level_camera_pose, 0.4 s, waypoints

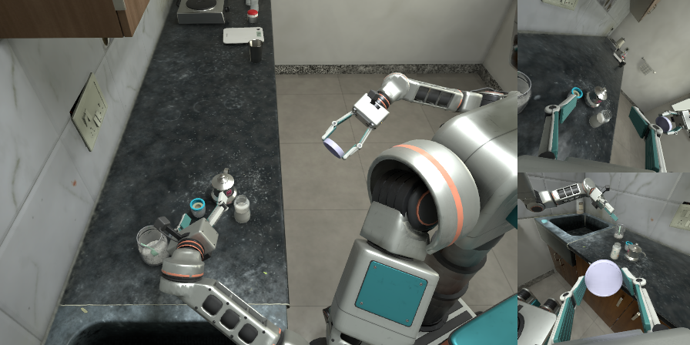R 240 793 852, -71 47 -52, -69 -32 65, 76. L -149 785 599, 4 37 93, 83 -53 18, 111. Camera 986, 0 73 68, 100 1 0
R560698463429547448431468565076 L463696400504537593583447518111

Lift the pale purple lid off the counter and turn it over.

R563699463444571456418462544066 L441705385487534593594475522111
